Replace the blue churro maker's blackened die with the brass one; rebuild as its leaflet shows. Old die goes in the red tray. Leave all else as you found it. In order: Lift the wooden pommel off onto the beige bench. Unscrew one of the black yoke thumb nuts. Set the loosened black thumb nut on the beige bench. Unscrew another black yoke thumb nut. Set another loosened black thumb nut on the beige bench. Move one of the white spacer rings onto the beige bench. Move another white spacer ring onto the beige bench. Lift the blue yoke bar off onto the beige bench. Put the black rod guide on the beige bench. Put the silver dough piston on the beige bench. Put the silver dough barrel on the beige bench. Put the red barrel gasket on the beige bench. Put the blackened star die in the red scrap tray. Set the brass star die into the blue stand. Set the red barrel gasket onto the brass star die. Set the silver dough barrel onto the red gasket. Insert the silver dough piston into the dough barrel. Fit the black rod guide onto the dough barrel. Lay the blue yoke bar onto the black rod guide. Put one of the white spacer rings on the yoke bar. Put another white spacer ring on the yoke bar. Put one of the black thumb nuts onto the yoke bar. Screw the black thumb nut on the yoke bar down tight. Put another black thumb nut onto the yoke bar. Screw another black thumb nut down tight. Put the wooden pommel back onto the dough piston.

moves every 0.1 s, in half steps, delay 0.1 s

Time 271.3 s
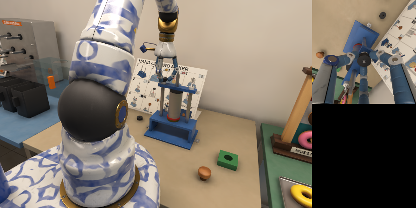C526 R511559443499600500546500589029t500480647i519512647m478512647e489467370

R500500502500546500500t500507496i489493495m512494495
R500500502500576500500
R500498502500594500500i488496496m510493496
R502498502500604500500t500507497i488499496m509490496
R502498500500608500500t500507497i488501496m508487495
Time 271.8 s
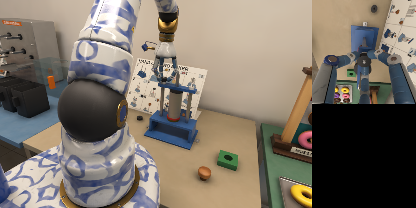C526 R511559444499600501582501557024t500481646i518506646m482515646e487467371

R502498500498608498500t500508496i486504495m508483493
R502500500498606500500t500509496i484505495m508481493
R500500500500500500500i484507495m506480493
Ri484508496
Rm507479493
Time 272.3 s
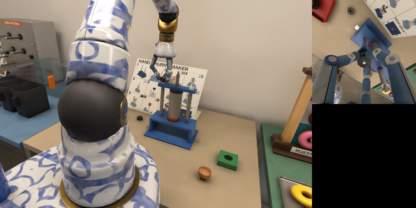C526 R511559445499600501600501491024t500481646i517503645m483517646e483468373

hold
hold
R500498498
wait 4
R500498498
hold
hold
hold
R499500496t500506497i493501497m509490495
Rt500501499i498501499m502497499
Rt500499500i500501500m499500500
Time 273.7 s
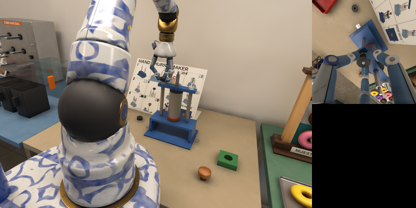C526 R511559445499600501600501501024t500481646i516505645m481515647e484468373

Rt500498500i500501500m498500500
Rt500498500i501502500m497500500
R500496498500500500500t500497500i501502500m497500500
R500476498t500496500i502504500m496501500
R498454500500496500500t500498500m498501500
